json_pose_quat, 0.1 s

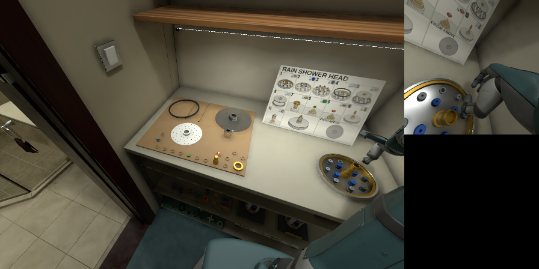R 518 -335 82, -1 1 -100, 79 -61 -1, 12, tips 18 28 107, 17 66 108, 7 44 72. Base. Camera 18 192 581, 68 17 -71, 24 -97 0
{"arm": {"position": [0.518, -0.335, 0.082], "rotation": [0.007, -0.898, -0.440, 0.002], "gripper": 0.012, "thumb": [0.018, 0.028, 0.107], "index": [0.017, 0.066, 0.108], "middle": [0.007, 0.044, 0.072]}, "base": [0.000, 0.000, 0.000]}

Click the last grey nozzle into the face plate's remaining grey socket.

{"arm": {"position": [0.517, -0.293, 0.103], "rotation": [0.007, -0.884, -0.467, 0.003], "gripper": 0.013, "thumb": [0.018, 0.027, 0.106], "index": [0.017, 0.067, 0.108], "middle": [0.006, 0.044, 0.074]}}
